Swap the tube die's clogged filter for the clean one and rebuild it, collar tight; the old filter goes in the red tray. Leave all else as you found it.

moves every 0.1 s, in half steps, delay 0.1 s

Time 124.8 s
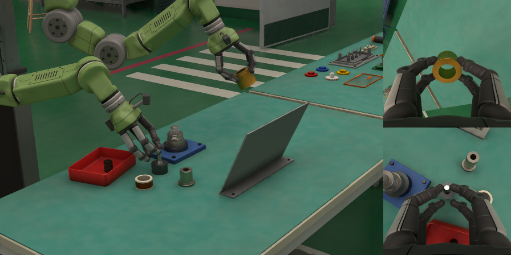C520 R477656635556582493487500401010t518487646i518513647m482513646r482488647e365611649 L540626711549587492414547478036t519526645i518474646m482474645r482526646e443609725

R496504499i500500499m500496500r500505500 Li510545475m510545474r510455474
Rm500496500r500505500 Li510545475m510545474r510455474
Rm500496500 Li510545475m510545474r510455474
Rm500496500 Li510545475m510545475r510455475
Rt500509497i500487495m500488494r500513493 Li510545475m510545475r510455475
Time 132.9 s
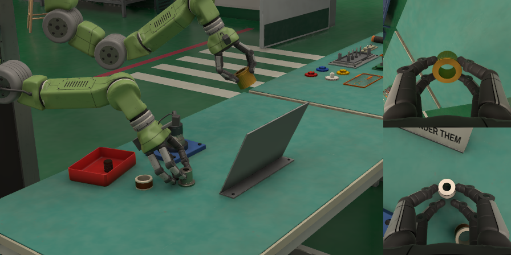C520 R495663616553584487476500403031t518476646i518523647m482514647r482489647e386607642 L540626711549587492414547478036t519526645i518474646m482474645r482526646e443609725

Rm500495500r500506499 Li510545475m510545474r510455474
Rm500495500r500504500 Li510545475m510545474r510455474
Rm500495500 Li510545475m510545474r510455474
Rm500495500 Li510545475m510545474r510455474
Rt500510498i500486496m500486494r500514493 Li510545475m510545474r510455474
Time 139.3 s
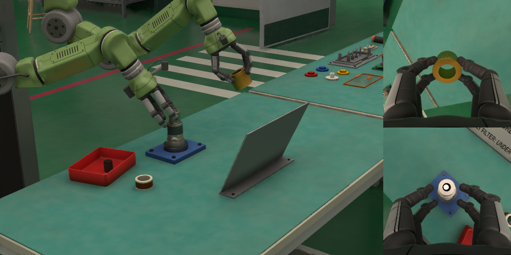C520 R486641666554584506511500401051t519466647i518532646m482529647r482471647e377604654 L536625707545589493412543478036t519526645i518474646m482474645r482526646e442609724

R492454475502506499500t500499500 L417492426504496524500i511545475m510545474r510455474
R484468452501510497500t500502500r500498500 L414494423502496527500i511545475m510545474r510455474
R479490425499516498500 L413492421502496527500i511545475m510545474r510455474
R473512406499520496500t500501500e471518482 L413494421502496527500i511545475m510545474r510455474
R473528399499522496500e471528482 L413494421503496528500i511545475m510545474r510455474
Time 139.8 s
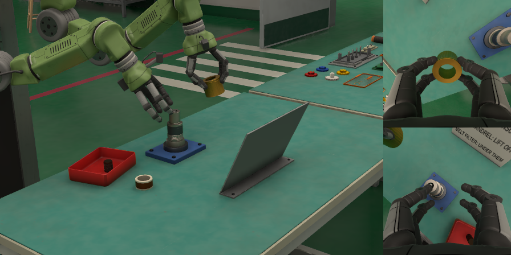C520 R483634654555583501502500400055t519464646i518535646m482535646r482464646e375602652 L515625688526596497406525476036t519526645i518474646m482474645r482526646e438604718

R473538399499522496500e470524485 L414498423503496528500i511545475m510545474r510455474e495470485
R474548401499522496500 L414502425502496527500i511545475m510545474r511455474
R474552401499524496500 L425510432501496523500i511545475m510545474r511455474
R475552403499524496500 L441518448502498518500i511545475m511545474r511455474
R475550409499522496500 L457530466500498513500i511545475m511545474r511455474
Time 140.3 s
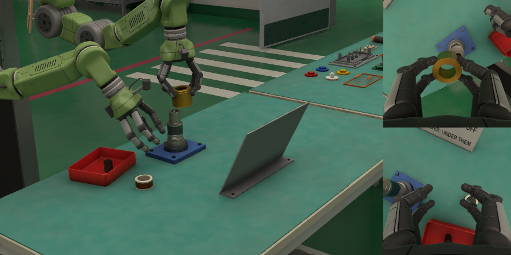C520 R477645628557581490483500402055t519464646i518535646m482535646r482464646e367608648 L494626670505600500404505473036t519526645i518474646m482474645r482526646e434595712

R479544423499518496500 L478538484i511545475m511545474r511455474
R483532442499514496500 L492540496499500503500i511545475m511545474r511455474
R491518467497510499500 L498530501i511545475m511545474r511455474
R495508485 L499516503i511545475m511545474r511455474
R497500497 L499504503500500500500i511545475m511545474r511455474
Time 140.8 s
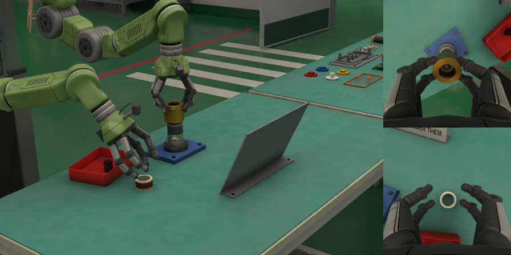C520 R474654612557580482470500405055t519464646i518535646m482535646r482464646e364611646 L491635667500600500404500473036t519526645i518474646m482474645r482526646e433600711

Li511545475m511545474r511455474
Li511545475m511545474r511455474
R498498501 Li511545475m511545474r511455474
Li511545475m511545474r511455474
Li511545475m511545474r511455474
R500498500 Li511545475m511545474r511455474
Li511545475m511545474r511455474
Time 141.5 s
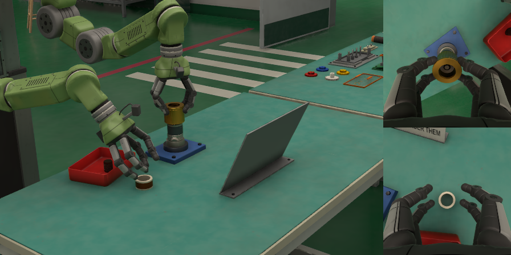C520 R473654612557580482470500405055t519464646i518535646m482535646r482464646e364611646 L491636667500600500404500473036t519526645i518474646m482474645r482526646e433601711

Li511545475m511545474r511455474
Li511545475m511545474r511455474
Li511545475m511545474r511455474
Li511545475m511545474r511455474
L496498501i511545475m511545474r511455474
L498500501i511545475m511545474r511455474
L498506501i511545475m511545474r511455474
L498510501i511545475m511545474r511455474
R498500501 L496516501i511545475m511545474r511455474
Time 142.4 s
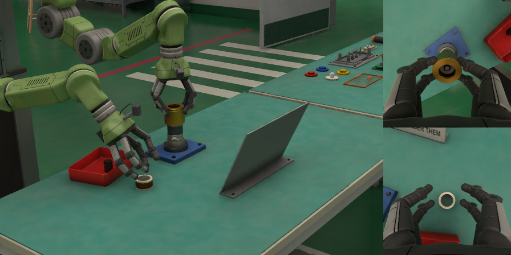C520 R474654612557580482470500405055t519464646i518535646m482535646r482464646e364611646 L491637667500600500404500473036t519526645i518474646m482474645r482526646e433601711

L498518501500502500500i511545475m511545474r511455474
L498522501500504500500i511545475m511545474r511455474e500512500
L498522501500506500500i511545475m511545474r511455474e499510503
L496520501i511545475m511545474r511455474
L498516501i511545475m511545474r511455474
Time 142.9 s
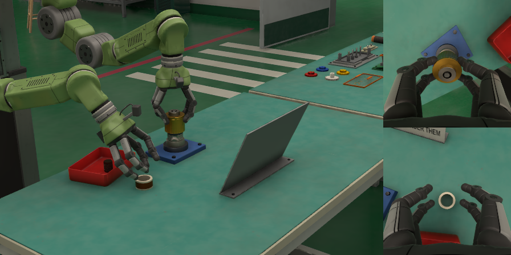C520 R474655612557580482470500405055t519464646i518535646m482535646r482464646e364611646 L491644667500600500403500476036t519526645i518474646m482474645r482526646e433605712

L497510499i511545475m511545474r511455474
L498504501i511545475m511545474r511455474
L498500501i511545475m511545474r511455474
L498498501500502500500i511545475m511545474r511455474
Li511545475m511545474r511455474
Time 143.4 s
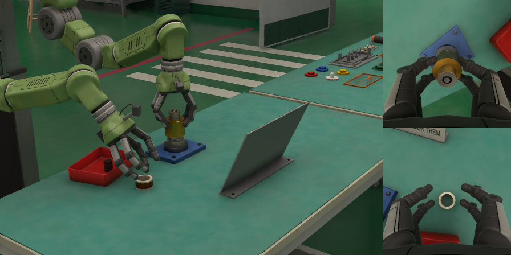C520 R474654612557580482470500405055t519464646i518535646m482535646r482464646e364612646 L491646667500600500403500476036t519526645i518474646m482474645r482526646e432607712

Li511545475m511545474r511455474
L498498501500502500500i511545475m511545474r511455474
L498498501500536500500i511545475m511545474r511455474
L498498501500582500500i511545475m511545474r511455474
L498498501500610500500i511545475m511545474r511455474
L498498501500616500500i511545475m511545474r511455474
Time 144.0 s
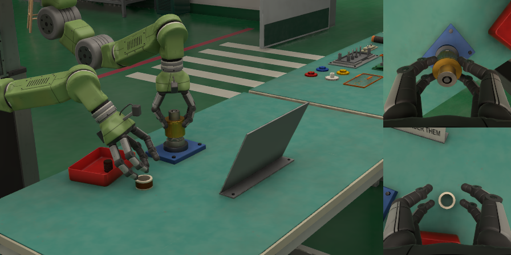C520 R474655612557580482470500405055t519464646i518535646m482535646r482464646e365612646 L491646667500600500400500503036t519526645i518474646m482474645r482526646e432606712

Re502502499 L498498501500616500500i511545475m511545474r511455474e497476503
L498498501500616500500i511545475m511545474r511455474
L498498501500616500500i511545475m511545474r511455474
L498498501500618500500i511545475m511545475r511455475
L500498500500618500500i511545475m511545474r511455474
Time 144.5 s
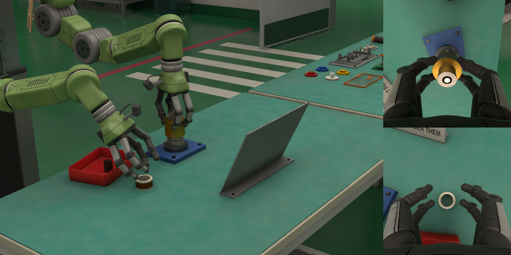C520 R474654612557580482470500405055t519464646i518535646m482535646r482464646e365612646 L491646667500600500451500587036t519526645i518474646m482474645r482526646e431601713

L500498500500616500500i511545475m511545474r511455474
L500498500500616500500i511545475m511545475r511455475
L499498498500616500500i511545475m511545475r511455475
L497498499500618500500i511545475m511545475r511455475
L497498499500618500500i511545475m511545475r511455475
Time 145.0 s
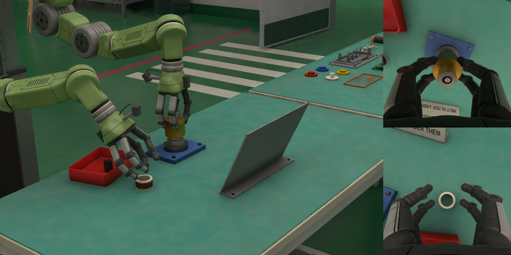C520 R474654612557580482470500405055t519464646i518535646m482535646r482464646e365612646 L491646667500600500550500587036t519526645i518474646m482474645r482526646e431597713

L497498499500616500500i511545475m511545474r511455474e500496500
R498498501 L497498499499616498500i511545475m511545475r511455475
L497498499499616498500i511545475m511545475r511455475e500500500
Re500494500 L497498499500618500500i511545475m511545475r511455475e501504497
L497498499500616500500i511545475m511545474r511455474
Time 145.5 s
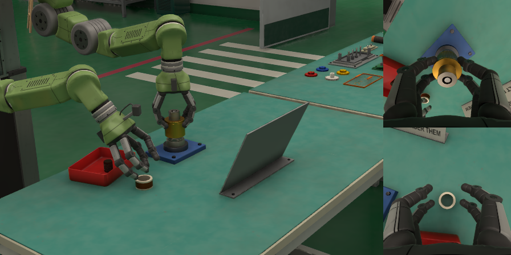C520 R474654612557580482470500405055t519464646i518535646m482535646r482464646e365613646 L491646667500600500600500501036t519526645i518474646m482474645r482526646e430595714

L497498499500616500500i511545475m511545474r511455474e501498497
L497498499499618498500i511545475m511545475r511455475e500500500
L497498499500618500500i511545475m511545475r511455475e500502500
L497498499500616500500i511545475m511545475r511455475
L498498501500616500500i511545475m511545475r511455475e498498501
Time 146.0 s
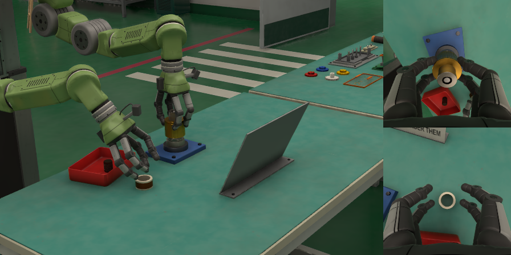C520 R474654612557580482470500405055t519464646i518535646m482535646r482464646e365612646 L491646667500600500552500415036t519526645i518474646m482474645r482526645e430595713

Re502502499 L496498501499616498500i511545475m511545474r511455474e500506500
L496500501500616500500t498473488i510540480m509540479r510460479
L498500501500618500500t499488497i503518495m503518495r503482495
L498500501500614500500t500501500i500500501m500500501r500500501
L498500501500580500500t500501500i500499500m500499500r500501500
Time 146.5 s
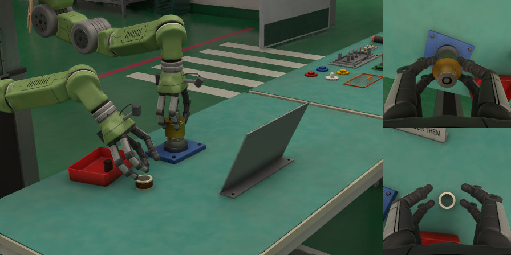C520 R474654612557580482470500405055t519464646i518535646m482535646r482464646e365612646 L491646667500600500454500411036t519526645i518473646m482473646r482526646e430593714

L498500501500536500500t500502500i500499500m500499500r500501500
Lt499502500i500499500m500499500r500501500
Lt499504500i500496500m500496500r500504500
Lt499507500i500494500m500494500r500507500
L498500501500496500500t499506501i500494500m500493500r500507500
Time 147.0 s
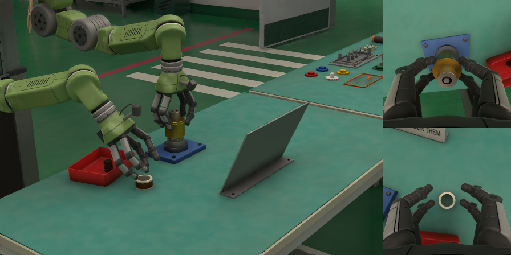C520 R474654612557580482470500405055t519464646i518535646m482535646r482464646e365612646 L491646667500600500425500434044t519530646i518470646m482470646r482530646e430592714

L498498501500462500500t500503501i500497500m500496500r500504500
L498498501500420500500m500499500r500501500
L498500501500392500500
L498500501500384500500
L498500501500382500500
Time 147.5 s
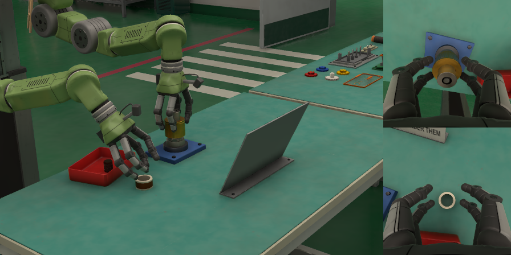C520 R474654612557580482470500405055t519464646i518535646m482535646r482464646e365612646 L490647667500600500463500407054t519535647i518465646m482465646r482535646e430594713

L500500500499384498500
L498500501500384500500
L498500501500384500500
L498498501500382500500
L498500501500382500500
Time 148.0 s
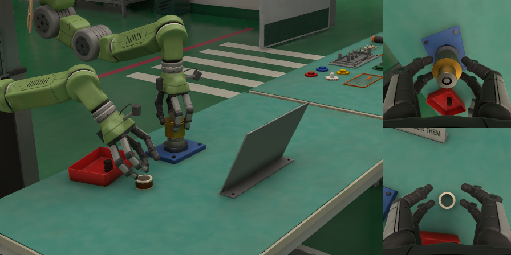C520 R474654612557580482470500405055t519464646i518535646m482535646r482464646e365612646 L491647667500600500561500421054t519535647i518465646m482465646r482535646e431600713

L498500501500384500500
L498500501500384500500
L498500501500384500500
L498500501500382500500
L498500501500384500500
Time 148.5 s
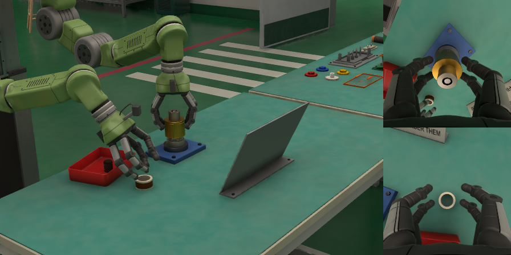C520 R474654612557580482470500405055t519464646i518535646m482535646r482464646e365612646 L491647667500600500599500513054t519535647i518465646m482465646r482535646e432606712

L498498501500384500500e505504496
L498498501500384500500e502496499
L498500501500384500500e502494499
L498502501500384500500e504500499
L498500501500384500500e502500499
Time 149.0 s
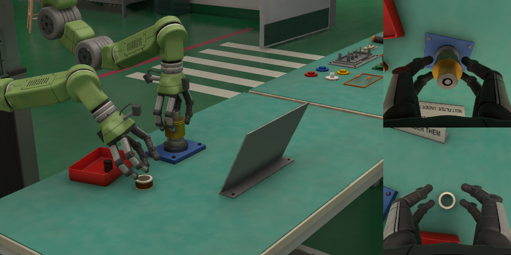C520 R474654612557580482470500405055t519464646i518535646m482535646r482464646e365612646 L491647667500600500540500592054t519535647i518465646m482465646r482535646e432607712

L498500501500382500500
L498498501500382500500e503504497
L498498501500384500500e502500499
L498500501498384501500e502498499
L499502503500384500500e502502499
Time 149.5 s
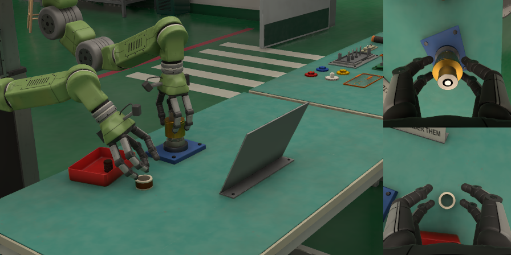C520 R474654612557580482470500405055t519464646i518535646m482535646r482464646e365611646 L491647667500600500442500581054t519535647i518465646m482465646r482535646e432608712

L499500503500382500500t500498500i500501500m500501500r500499500
L498498501499382498500t500495500i500505500m500505500r500495500
L498498501499386498500t500495500e505514496
L498500501500420500500t500495500i500505500m500505500r500495500
Lt500495500i500505500m500504500r500495500
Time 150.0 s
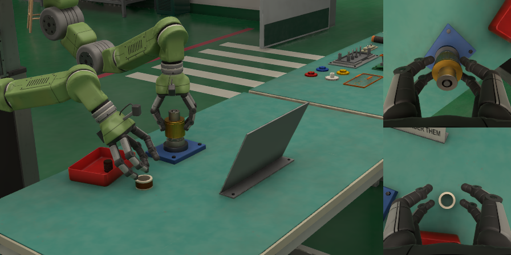C520 R474654612557580482470500405055t519464646i518535646m482535646r482464646e365611646 L491648667500600500400500492047t519531647i518468646m482468646r482532646e433611711

L498498501500494500500t500495500i500505500m500504500
Lt500499500i500501500m500501500r500500501
L498498501500502500500t500489497i500516496m500516496r500484496
L498498501500536500500t500476490i500534486m500534486r500466486
L498498501500582500500t500465483i500547474m500548475r500452474
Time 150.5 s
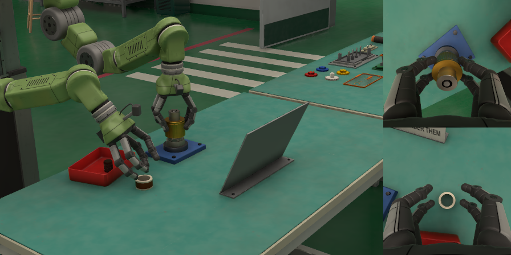C520 R474654612557580482470500405055t519464646i518535646m482535646r482464646e364611646 L491648667500600500402500479038t519527647i518472646m482471646r482528646e433611711

L498498501500610500500r500454475
L498496501499616498500m500545476
L498496501499616498500
L498496501500616500500t498468485
L498496501500618500500
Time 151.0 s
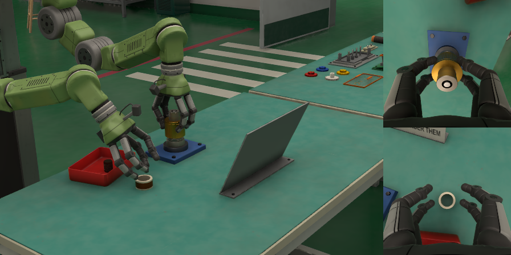C520 R474654612557580482470500405055t519464646i518535646m482535646r482464646e364611646 L491648667500600500426500568035t520525645i518473646m482473645r482527646e432608712

L498496501500618500500
L498496501500616500500
L498496501500616500500
L500496500500616500500
L500496500500618500500
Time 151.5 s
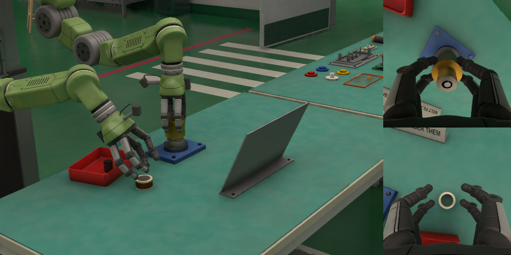C520 R474654612557580482470500405055t519464646i518535646m482535646r482464646e365611646 L491648667500600500521500598035t519525646i518473646m482473645r482527646e431603713

L498496501500618500500
L497496499500616500500
L497496499500616500500
L497496499500618500500
L497496499500616500500
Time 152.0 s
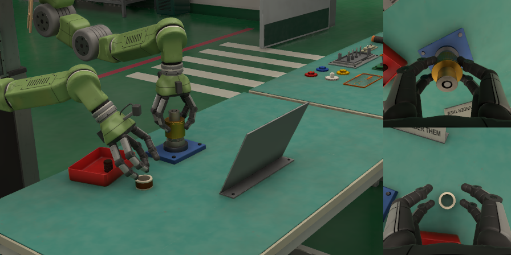C520 R474654612557580482470500405055t519464646i518535646m482535646r482464646e365611646 L491648667500600500595500532035t519525646i518474646m482473645r482527646e430599713

L497496499500616500500
L497496499500618500500
L497496499500618500500e502492499
L497496499500616500500
L497496499500616500500e502498499
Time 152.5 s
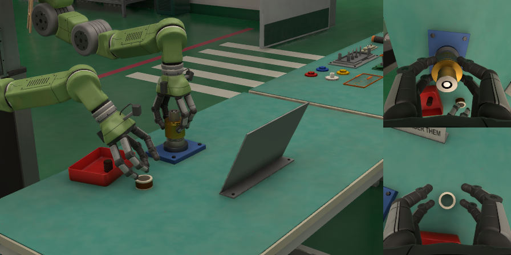C520 R474655612557580482470500405055t519464646i518535646m482535646r482464646e365612646 L491648667500600500576500435035t519525646i518473646m482473645r482527646e430595714

L497496499500616500500e502498499
Re502498499 L498496501500616500500e502506499
L498496501500618500500
Re502496499 L496496501500618500500t499473488i501540480m501540481r501460480e500500500
L496496501500616500500t500488497i500518495m500518495r500482495
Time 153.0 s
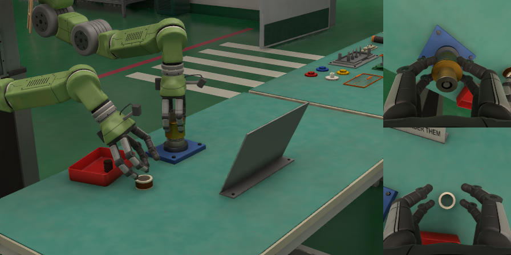C520 R474654612557580482470500405055t519464646i518535646m482535646r482464646e365612646 L491649667500600500482500402035t519525646i518473646m482473645r482527646e430595714

L498496501500612500500t500501500i500500501m500500501r500500501e500496500
L498496501500580500500i500499500m500499500r500501500
L498498501500536500500t500501500i500499500m500499500r500501500
Lt500501499i500499499m500499499r500501499
Lt500504500i500497500m500497500r500503500
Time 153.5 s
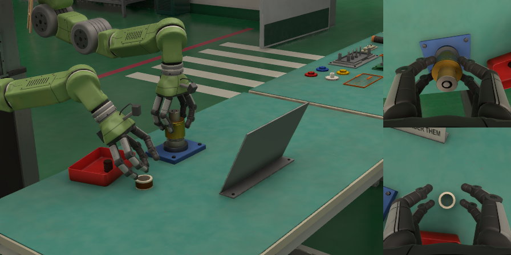C520 R474654612557580482470500405055t519464646i518535646m482535646r482464646e364612646 L491648667500600500425500434041t520528646i518471646m482470646r482529646e430594714

Lt499507500i500494500m500494500r500506500
L498498501500498500500m500494500
L496498501500464500500i500497500m500497500r500503500
L496500501499418498500
L498500501499390498500
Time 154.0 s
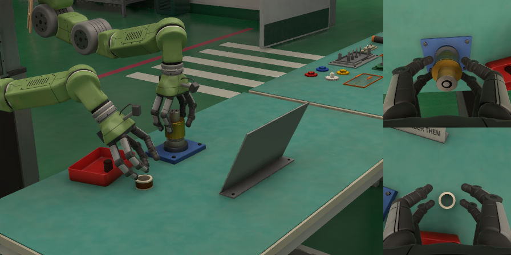C520 R474654612557580482470500405055t519464646i518535646m482535646r482464646e365612646 L491648667500600500437500422053t519535646i518465646m482464646r482535646e430594714

L498500501500384500500
L498498501500384500500
L498498501500384500500
L498498501500382500500
L498498501500382500500
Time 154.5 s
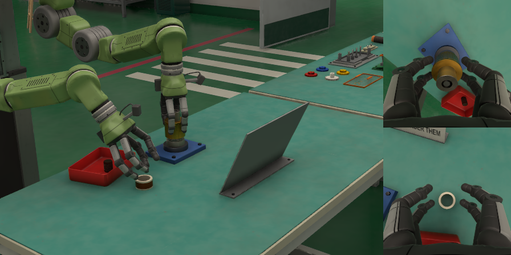C520 R474654612557580482470500405055t519464646i518535646m482535646r482464646e365612646 L491648667500600500534500406053t519535646i518465646m482464646r482535646e430600713

L498500501500384500500
L498498501500384500500
L498498501500384500500
L498498501500384500500
L498500501500384500500
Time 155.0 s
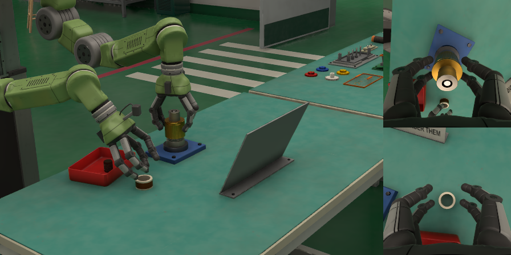C520 R474654612557580482470500405055t519464646i518535646m482535646r482464646e365612646 L491648667500600500598500482053t519535646i518465646m482464646r482535646e431605713

L498500501500384500500
L498498501500384500500e503506497
L498498501500382500500
L498500501500384500500e504500499
L498500501500384500500e504500499
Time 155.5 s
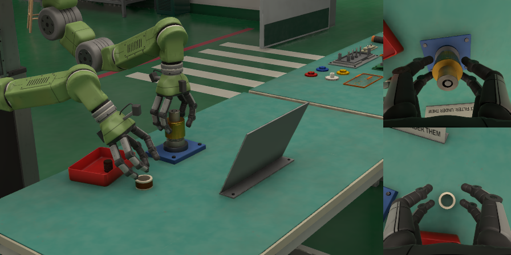C520 R474654612557580482470500405055t519464646i518535646m482535646r482464646e364611646 L490648667500600500566500575053t519535646i518465646m482464646r482535646e432609712

L498498501500384500500e504498499
L498498501500382500500e504500499
L498498501500384500500e504498499
L498498501500384500500e502500499
L499498503500382500500e502502499
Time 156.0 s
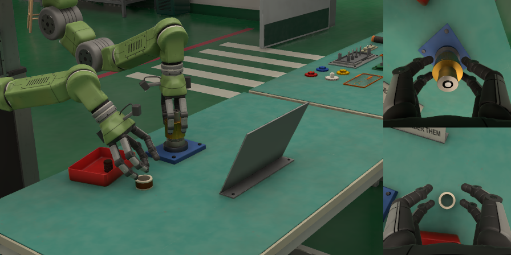C520 R474654612557580482470500405055t519464646i518535646m482535646r482464646e364611646 L491648667500600500469500595053t519535646i518465646m482464646r482535646e432609712

L499498503499382498500e502500499
L498498501499384498500e502498499
L498498501500384500500t500499500i500501500m500501500r500499500
L498498501500382500500t500496500i500505500m500505500r500495500e503508497
L498498501500386500500
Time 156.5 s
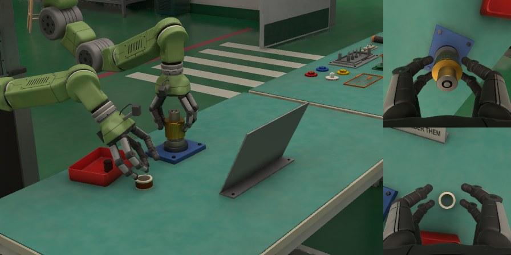C520 R474654612557580482470500405055t519464646i518535646m482535646r482464646e364611646 L491648667500600500403500522053t519535646i518466646m482465646r482534646e433609712

L498500501500420500500t500496500i500505500m500505500r500495500
L498500501499464498500t500496500i500505500m500504500r500495500
Lt500496500i500505500m500504500r500500501
Lt500496500i500499500m500504500r500501500
Lt500491498i500515496m500515497r500484496
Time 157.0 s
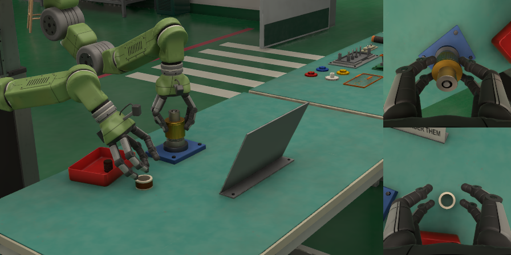C520 R474654612557580482470500405055t519464646i518535646m482535646r482464646e364611646 L491648667500600500403500476042t519529646i518471647m482470647r482531647e433611711

Lt500478492i500534486m500533487r500465486
Lt500467485i500548474m500547475r500452474
Lm500546475
hold
hold
L498498501500546500500
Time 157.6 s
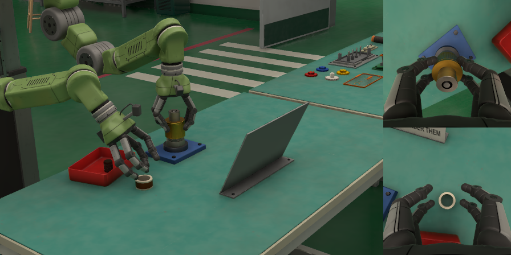C520 R474654612557580482470500405055t519464646i518535646m482535646r482464646e364611646 L491649667500600500403500476035t520525645i518474646m482473646r482527646e433611711

L498498501500592500500
L498498501500614500500
L498498501500616500500
L498498501500618500500
L498498501500618500500
